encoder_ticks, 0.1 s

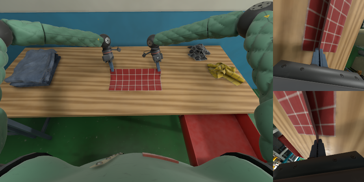R joints 93 25 -122 82 108 -87 -43, 783 -171 862, -42 -27 -87, 90 1 -43, 2. L joints 91 35 -118 84 -60 74 131, 781 183 861, -42 -18 -89, -90 -1 43, 2. Torso joints 747. Base. Head 0 54. Camera 140 1 1495, 57 0 -82, 0 -100 0
3105,2334,655,2982,3271,1055,1561,2,3079,2445,706,3004,1366,2885,3534,2,747,0,0,2048,2047,2667

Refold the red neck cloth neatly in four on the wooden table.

3085,2309,649,2925,3291,1031,1520,0,3059,2422,708,2948,1394,2917,3505,0,748,0,0,2048,2047,2665
